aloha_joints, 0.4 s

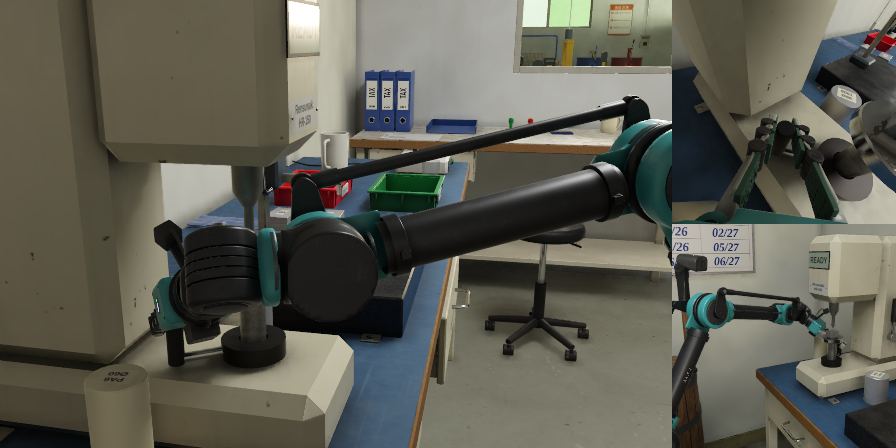R joints -113 33 101 -57 76 81, 92 774 1100, 65 54 -54, 64 -77 0, 21. Camera -657 412 1450, 95 18 -26, 19 -98 0
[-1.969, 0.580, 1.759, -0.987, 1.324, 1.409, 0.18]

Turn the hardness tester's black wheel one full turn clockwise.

[-1.937, 0.610, 1.743, -0.997, 1.348, 1.430, 0.32]
